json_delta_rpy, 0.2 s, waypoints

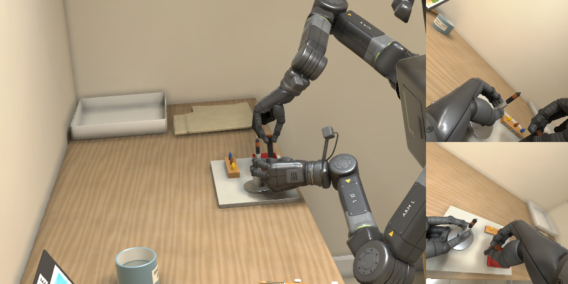R 433 -196 120, 0 0 -100, 97 -25 0, 5, tips 16 36 124, 24 55 125, 6 58 125, -10 42 56, -22 42 51. L 466 -115 83, 55 -83 -9, -83 -55 0, 6, tips 15 -35 124, 23 -56 126, 5 -57 126, -10 -43 56, -22 -42 51. Base. Camera 558 1551 741, 1 -94 -34, -100 1 -6

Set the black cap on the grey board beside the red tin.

{"right": {"position": {"x": 0.7, "y": 0.2, "z": -41.3}, "rotation": {"roll": -0.3, "pitch": -0.3, "yaw": -5.6}, "grip": 0.00, "thumb": {"thumb_x": -1.0, "thumb_y": 11.0, "thumb_z": -4.0}, "index": {"index_x": -0.9, "index_y": -3.8, "index_z": -0.9}, "middle": {"middle_x": -0.4, "middle_y": -5.8, "middle_z": -2.5}, "ring": {"ring_x": -1.0, "ring_y": 1.0, "ring_z": 0.0}, "little": {"little_x": 0.3, "little_y": 0.0, "little_z": -0.1}}, "left": {"position": {"x": 0.5, "y": 0.2, "z": -0.5}, "grip": 0.00, "thumb": {"thumb_x": 2.2, "thumb_y": -21.0, "thumb_z": -7.5}, "index": {"index_x": -1.6, "index_y": 13.4, "index_z": -4.8}, "middle": {"middle_x": -0.2, "middle_y": 8.1, "middle_z": -3.5}, "ring": {"ring_x": -0.4, "ring_y": 0.5, "ring_z": -0.2}, "little": {"little_x": 0.7, "little_y": 0.8, "little_z": 0.7}}}
